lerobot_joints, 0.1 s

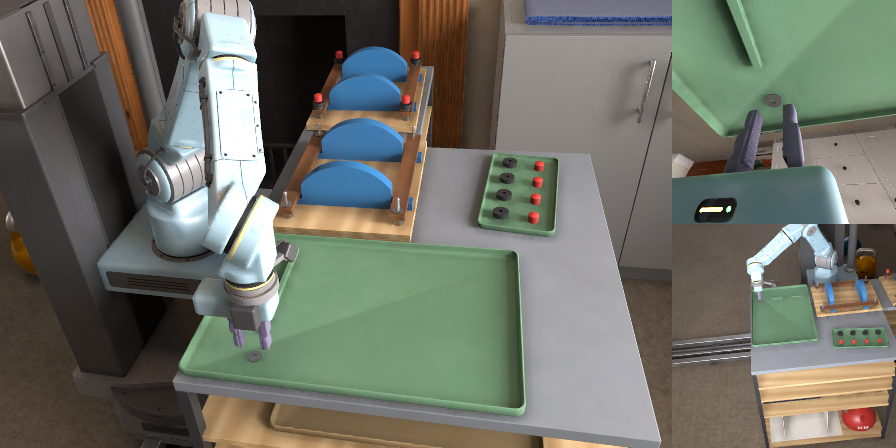R joints 29 33 -34 96 2 68 0, 372 -411 40, -1 0 -100, 100 1 -1, 26. Torso joints 240. Base. Camera 638 -971 654, -21 79 -58, 98 21 -6
{"j1.pos": 29.2, "j2.pos": 32.8, "j3.pos": -34.5, "j4.pos": 96.1, "j5.pos": 2.2, "j6.pos": 68.0, "j7.pos": 0.0, "grip.pos": 36, "t1.pos": 239.5, "forward.pos": 0.0, "left.pos": 0.0, "turn_left.pos": 0.0}

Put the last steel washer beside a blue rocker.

{"j1.pos": 29.3, "j2.pos": 32.9, "j3.pos": -34.4, "j4.pos": 96.3, "j5.pos": 2.4, "j6.pos": 67.7, "j7.pos": 0.0, "grip.pos": 36, "t1.pos": 239.5, "forward.pos": 0.0, "left.pos": 0.0, "turn_left.pos": 0.0}
